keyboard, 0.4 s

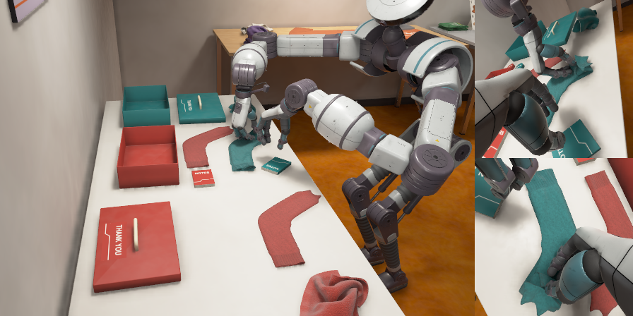R 76 749 1630, 43 81 40, -60 59 -53, 11, tips 21 42 154, 30 74 155, 6 73 155. L 145 697 1441, -1 100 0, 73 0 -69, 41, tips 21 -27 153, 30 -89 155, 6 -89 155. Base. Camera 789, 1 47 88, 100 -2 0

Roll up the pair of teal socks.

R> a4 r4 s4 z7 thumb 0 -2 -1 index 0 3 0 middle 0 3 0
